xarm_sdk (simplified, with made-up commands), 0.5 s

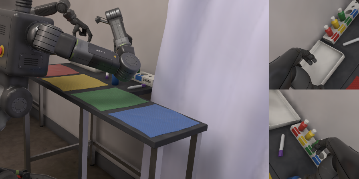R 523 -73 154, 1 1 -100, 93 38 1, 62, tips 15 8 125, 24 85 126, 6 85 125, -10 40 66, -21 39 60. L 503 264 170, 0 -1 -100, -94 35 0, 62, tips 15 -8 124, 23 -85 126, 6 -86 125, -10 -40 66, -22 -39 59. Base. Camera -506 -1336 445, 65 71 -28, 75 -66 7
right.set_servo_cartesian([523.0, -72.6, 153.8, 179.4, -0.1, 112.1])
right.set_gripper_position(551)
right.move_thumb(15.2, 7.8, 124.6)
right.move_index(23.7, 84.9, 125.8)
right.move_middle(5.9, 85.3, 125.5)
right.move_ring(-9.9, 40.0, 65.8)
right.move_little(-21.2, 38.8, 59.5)
left.set_servo_cartesian([502.6, 263.8, 170.5, -179.8, -0.4, -110.6])
left.set_gripper_position(552)
left.move_thumb(14.6, -7.9, 124.1)
left.move_index(23.5, -84.9, 125.5)
left.move_middle(6.3, -85.5, 125.3)
left.move_ring(-10.2, -40.4, 65.7)
left.move_little(-21.7, -39.4, 59.4)
base.move(0.0, 0.0, 0.0)

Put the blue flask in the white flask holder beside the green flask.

right.set_servo_cartesian([480.5, -98.6, 142.4, 180.1, -0.2, 115.0])
right.set_gripper_position(552)
right.move_thumb(15.3, 7.7, 124.6)
right.move_index(23.7, 85.1, 125.8)
right.move_middle(5.8, 85.5, 125.5)
right.move_ring(-9.9, 40.2, 65.3)
right.move_little(-20.9, 38.7, 59.6)
left.set_servo_cartesian([502.8, 263.6, 170.5, -179.8, -0.3, -110.6])
left.set_gripper_position(551)
left.move_thumb(14.7, -8.2, 124.1)
left.move_index(23.5, -85.1, 125.5)
left.move_ring(-10.3, -41.0, 65.8)
left.move_little(-21.2, -39.5, 58.7)
